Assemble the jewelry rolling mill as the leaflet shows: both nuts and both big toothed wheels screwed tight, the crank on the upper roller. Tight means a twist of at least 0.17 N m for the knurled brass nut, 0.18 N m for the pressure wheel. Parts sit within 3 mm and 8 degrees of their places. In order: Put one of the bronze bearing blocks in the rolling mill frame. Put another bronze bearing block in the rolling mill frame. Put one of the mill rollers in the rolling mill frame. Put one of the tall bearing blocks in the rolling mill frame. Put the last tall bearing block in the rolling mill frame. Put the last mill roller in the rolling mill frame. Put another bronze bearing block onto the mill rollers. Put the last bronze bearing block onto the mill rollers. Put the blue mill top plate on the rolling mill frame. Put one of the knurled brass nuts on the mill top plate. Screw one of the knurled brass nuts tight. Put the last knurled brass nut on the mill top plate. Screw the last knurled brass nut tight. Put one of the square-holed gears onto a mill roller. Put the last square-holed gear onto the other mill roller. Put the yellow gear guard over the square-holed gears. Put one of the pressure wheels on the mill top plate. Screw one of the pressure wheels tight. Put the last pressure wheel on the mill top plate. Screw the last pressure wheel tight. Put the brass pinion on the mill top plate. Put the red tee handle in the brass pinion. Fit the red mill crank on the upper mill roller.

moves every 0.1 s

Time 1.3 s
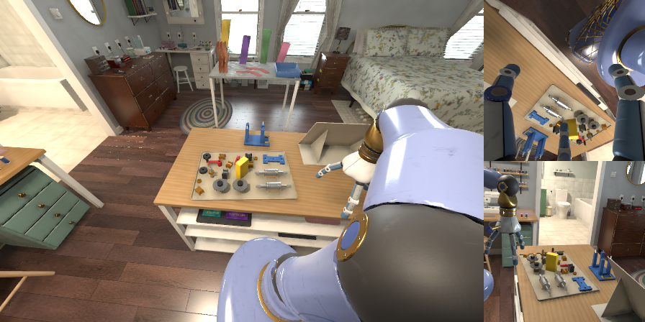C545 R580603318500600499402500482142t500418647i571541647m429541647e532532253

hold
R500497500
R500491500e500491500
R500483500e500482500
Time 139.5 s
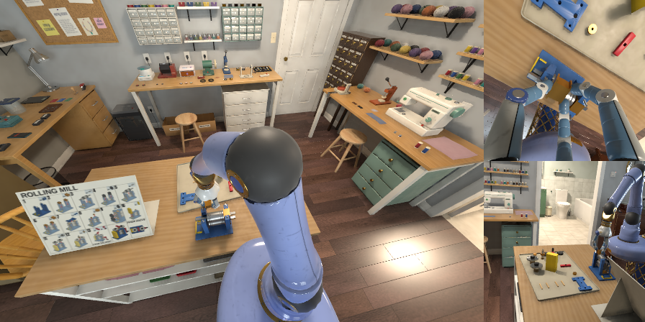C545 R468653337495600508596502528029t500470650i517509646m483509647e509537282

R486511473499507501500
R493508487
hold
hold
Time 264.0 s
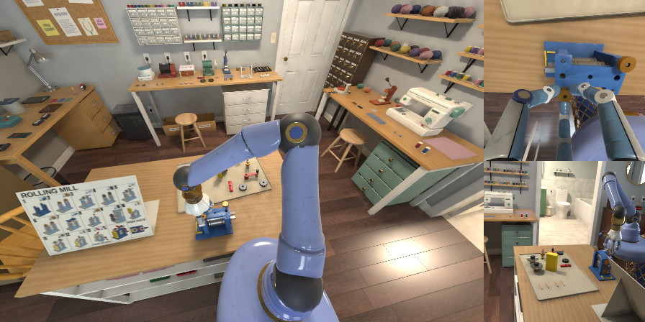C545 R462656321502600502596498472018t500484646i515509646m484509646e532553321

R497502496499500501500
R500500500
hold
R500500500
hold
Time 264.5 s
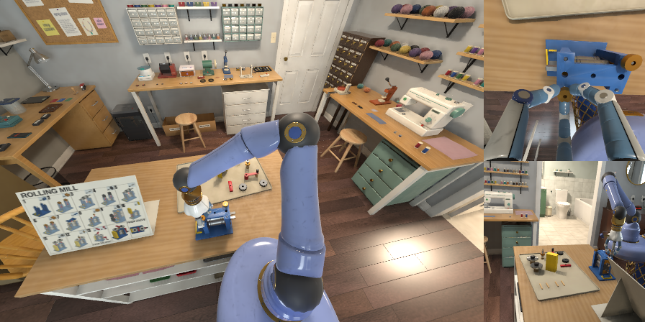C545 R462656321501600501596499472018t500484646i515509646m484509646e532553321

hold
R499499500
R498498500
R499502500
R500506500
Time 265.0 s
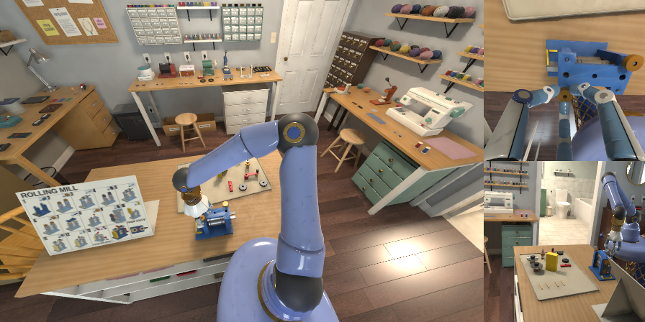C545 R461657321501600501596499471018t500484646i515509646m484509646e531553321

R500507500
R500507500
R500505500
Rt500509496i486493492m513492493
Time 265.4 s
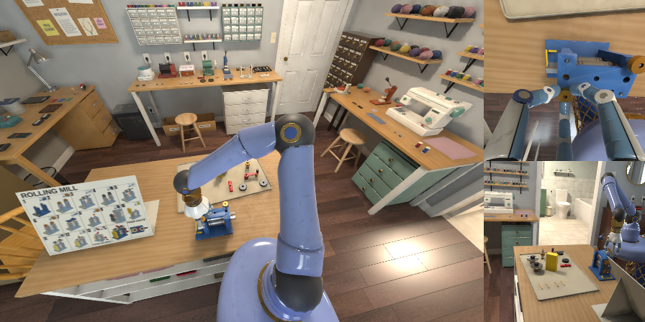C545 R461659321501600501596499471018t500484646i515509646m485509646e530554322

hold
hold
R500499501500524500500
R500497501500548500500
R500497500500558501500
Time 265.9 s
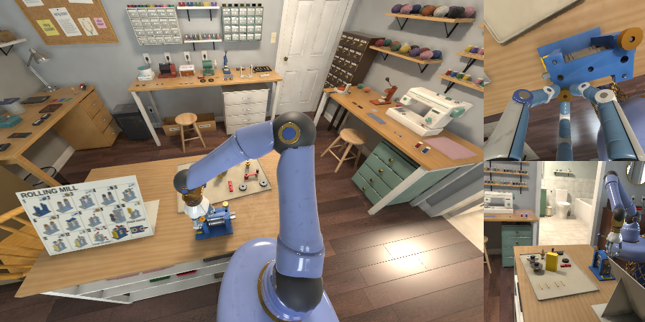C545 R462659321501600501580499441018t500484646i515509646m485510646e529551319

R500498500500558501500
R500498500500557500500
R500498501500558500500
R500498500500558500500
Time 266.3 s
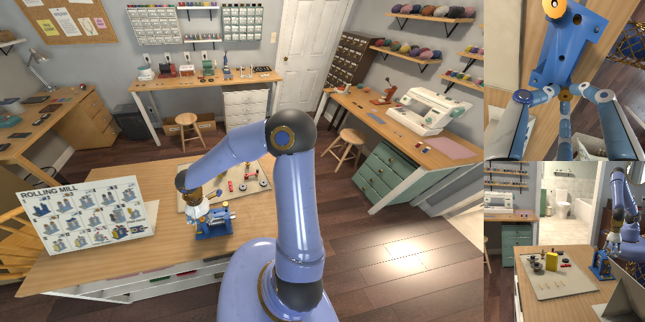C545 R462659321501600500495500400018t500484646i516508646m485510646e524545310

R500498500500558500500i484495493m511491494
R500498500500558500500
R500498500500558500500
R500498500500559500500
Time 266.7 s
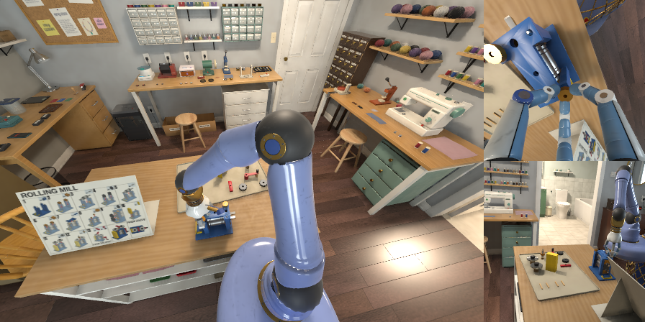C545 R462659321501600500427501431019t500484646i515509646m485510646e519541302

R500498500500558500500
R500498500500558500500
R499498500500558500500
R499498500500557500500
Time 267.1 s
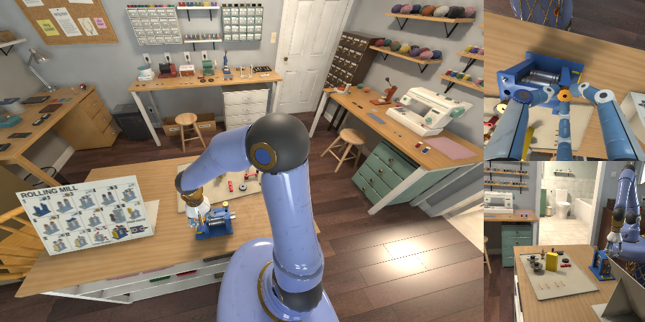C545 R462659320501600500402501522019t500483646i515509646m485509646e516540296

R499498500500558500500
R499498500500558500500
R499498500500558500500
R500498500500558500500
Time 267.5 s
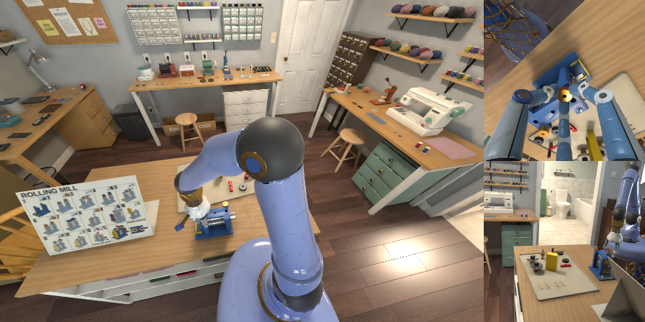C545 R462659320501600500454500589018t500483647i514508646m484509646e512539292

R500498500500558500500
R499498500500558500500
R499498500500558500500
R499498500501558500500i486495493m513492493
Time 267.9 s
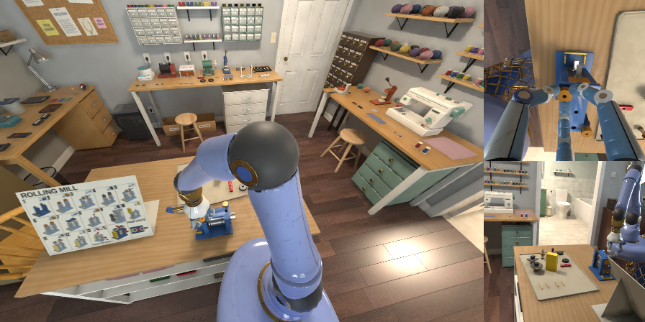C545 R462659320501600500538500592018t500484646i514509646m484509647e510539289

R500498500501558500500
R500498500500558500500e498500496
R499498500500554500500
R500498500500534500500
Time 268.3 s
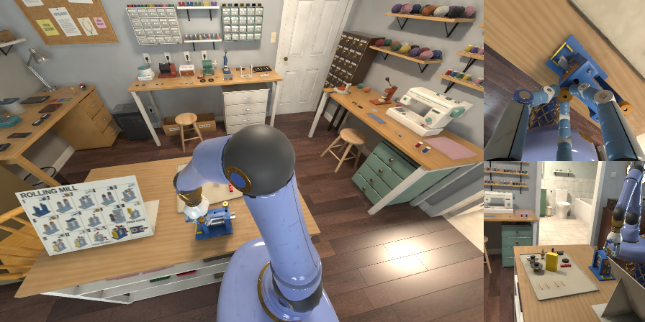C545 R461659320501600500593499537018t500484646i514509646m484510647e508538286

R500498500500512500500
Rm514491492
hold
Rt500507497i489496494m511493494
Rt500502499i496498498m504497498
Rt500499500i501500500m499500500
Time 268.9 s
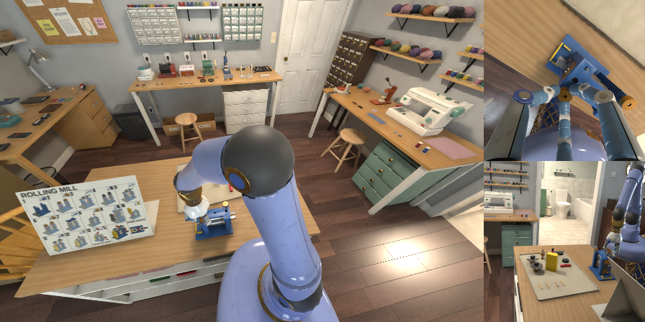C545 R461659320501600500595499533020t500484646i515509647m483510647e508538286

Rt500499500i501501500m499500500
R500499499t500498500i501501500m499501500
Rt500497500i502501500m498501500
Rt500494500i505503500m495503500
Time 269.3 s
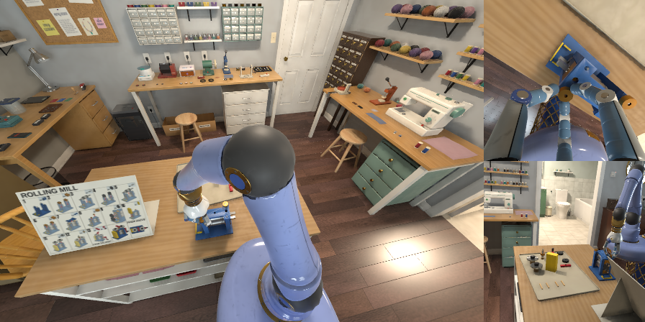C545 R461658320501600500594499533025t500481646i517510647m481511647e508538286

Rt500494500i506503500
Rt500495500i504502500m498501500
hold
R500500500500497500500
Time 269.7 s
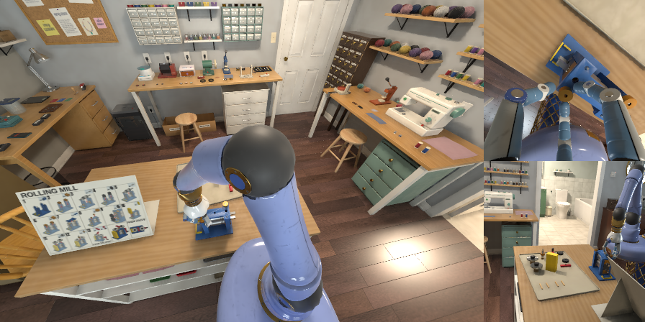C545 R461658320501600500594499533034t500475646i522513647m478513647e508538286

R501499501500477500500
R502499501500456500500
R502500500500447500500
R500500500500444500500
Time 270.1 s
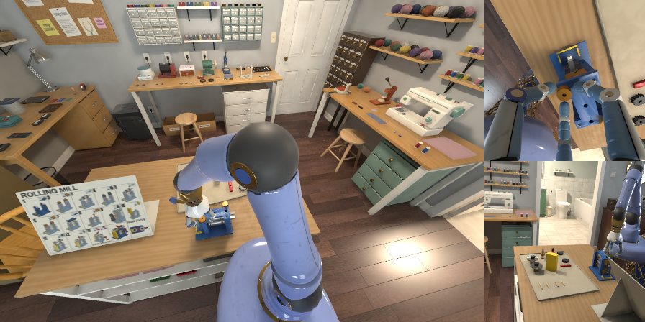C545 R462658320501600500556499583034t500475646i522513647m478513647e509538288

R500500500500444500500
R500500500500445500500
R500500500500444500500
R500499500500444500500
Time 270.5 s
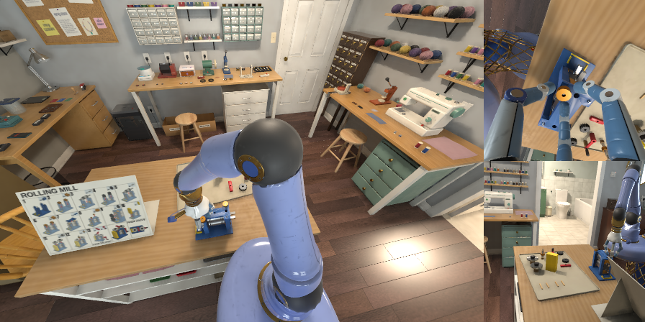C545 R462658320501600501476500597034t500475646i522513647m478513647e511539291

R500500500499445500500
R500500500499445500500
R500500501500445500500
R500500500500444500500
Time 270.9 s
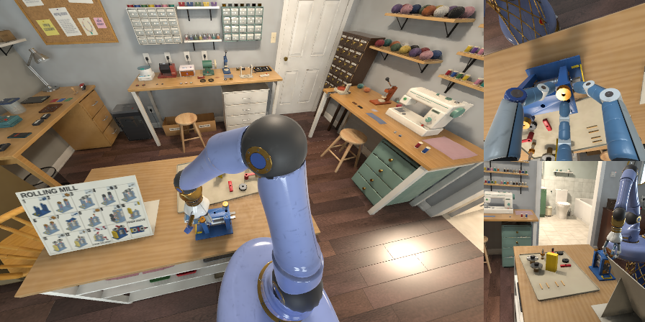C545 R462658320501600500412501547034t500475646i522513647m478513647e514539294

R500500500500445500500
R500500500500445500500
R501500500500445500500
R501500500500444500500
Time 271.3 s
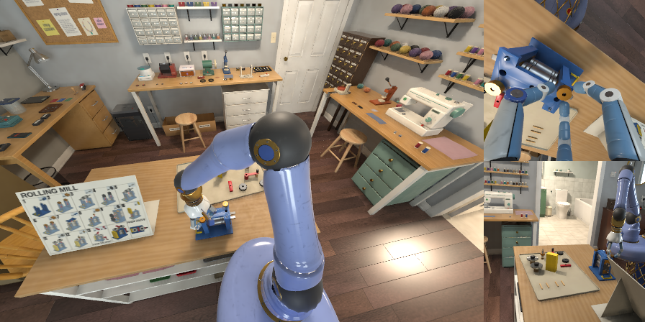C545 R462658321501600500406501467034t500475646i522513647m478513647e517540298

R500500500500444500500
R500500500500444500500e510506516
R500499500500445500500
R500500500500445500500
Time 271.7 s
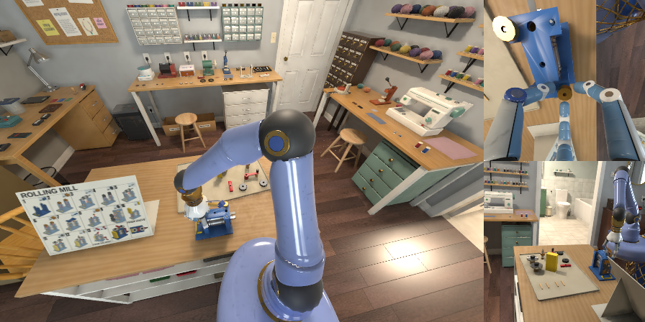C545 R462658320501600500452501412034t500475646i522513647m478513647e521542304

R500500500500445500500
R500500500500445500500
R500500500500444500500
R500500500500445500500
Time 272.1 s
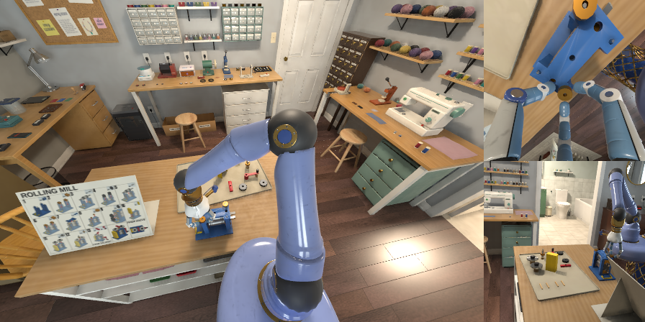C545 R462658321501600500543500410034t500475646i522513647m478513647e525546312

R500500500500445500500
R500500500500445500500
R501500500500445500500
R501500500500449500500
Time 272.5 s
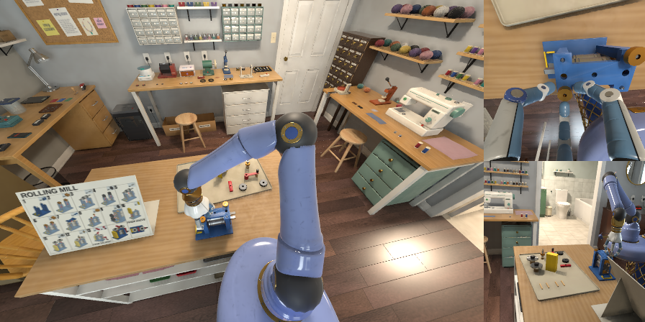C545 R462658321501600501595499470034t500475646i522513647m478513647e530553320

R500500500500468500500
R500500500500489500500
R500500499500498500500
hold
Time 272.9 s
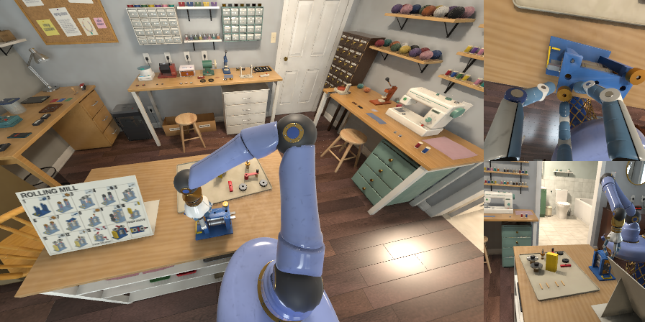C545 R462659321501600501599499489034t500475646i522513647m478513647e532555323

Rt500503500i497498500m503498500
Rt500505500i495497500m505497500
hold
Rt500505500i495497499m505497499
Rt500505500i495497499m505497499
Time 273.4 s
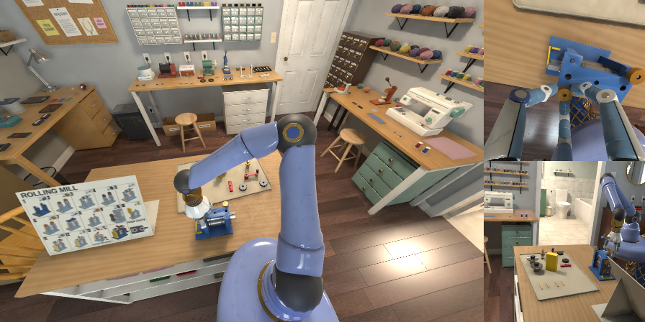C545 R462659321501600501599499489024t500480646i517510647m483510647e532555323

Rt500505500i495497500m501499500
Rt500501500i499499500m502499500
Rt500504498i495497497m507496497
Rt500507496i490494494m511493494
Ri491495495m510494495
R499500500500504500500t500506497
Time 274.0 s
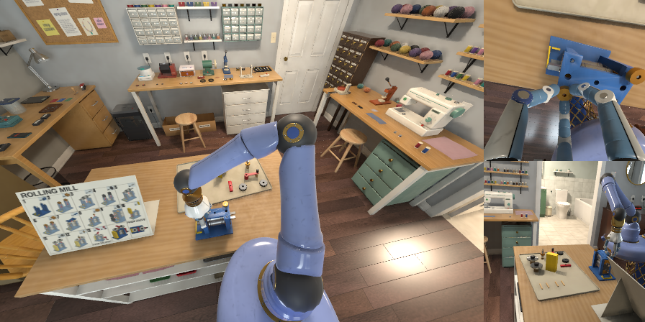C545 R462659321501600501599499489019t500483646i515509646m484509647e532555323

R499500500500523500500
R500499500500544500500
R500499500500554500500i490494495m510493495
R500500500500555500500t500507497i488494494m511492494
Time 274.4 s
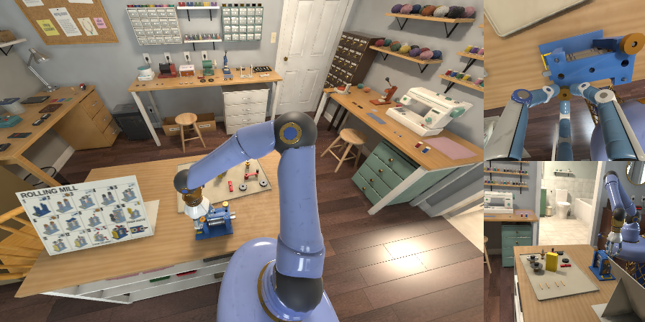C545 R462659321501600500585499447019t500483646i516509646m485510647e529550318

R500499501500555500500t500508496i487494493m511492493
R500499501501556500500
R500500500501556500500
R500499500500556500500
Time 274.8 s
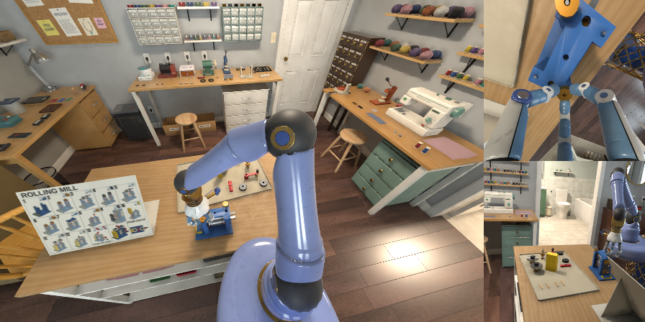C545 R462659321501600501507501400019t500483646i515508646m485510646e523545309

R500499500500555500500
R500499501500555500500
R500499500500555500500
R500499500500555500500
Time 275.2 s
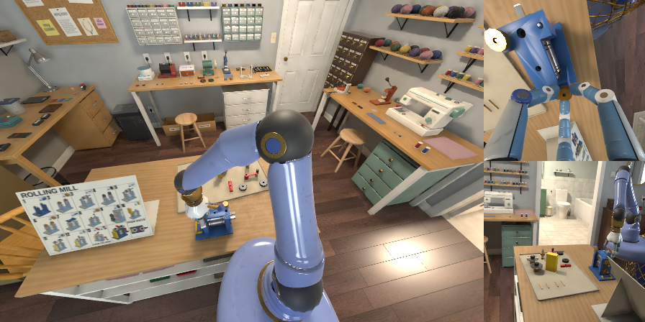C545 R462659321501600500432501427019t500483646i516508646m485509646e519542302

R500499500500555500500
R500499500500555500500
R500499500500556500500
R499499500500556500500
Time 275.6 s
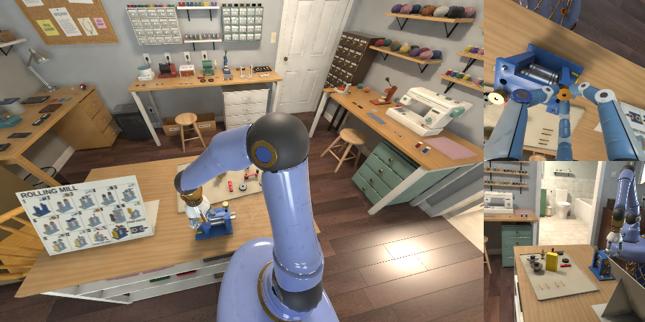C545 R462659320501600500400501502019t500482646i515508646m485509646e515540297

R500499500500555500500e495498493
R500499500500555500500t500509496i487496494m511493494
R500499500500555500500
R499499500501555500500
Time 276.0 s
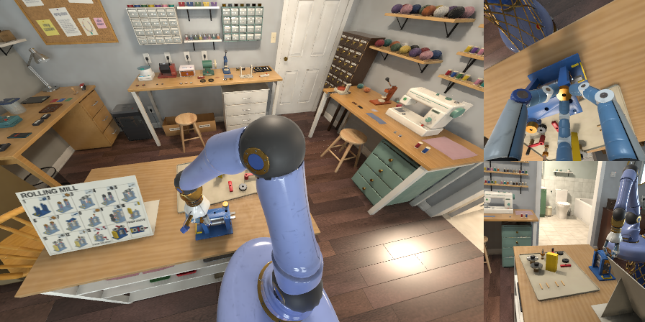C545 R462659320501600500434501575019t500482646i515509646m485509646e513539293

R500499500501556500500
R500499500500556500500
R500499500500555500500
R500499500500556500500i489494495
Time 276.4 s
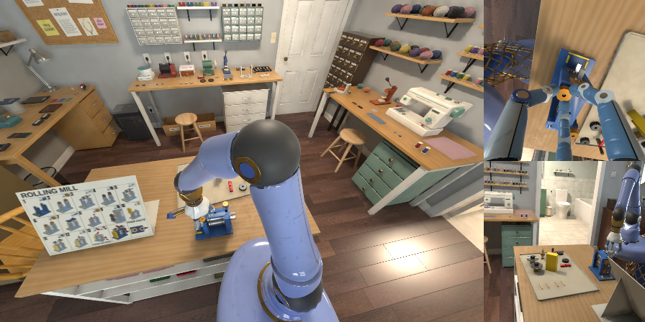C545 R462659320501600500501500600019t500482646i514509646m484509646e510539290

R500499500500555500500
R499499500500555500500
R499499500501555500500
R499499500501552500500
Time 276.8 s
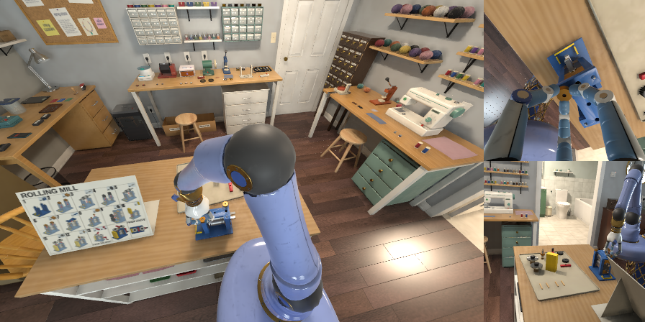C545 R462659320501600500581499559019t500483646i514509646m484509646e508539287

R500499500500533500500
R500499500500512500500
hold
hold
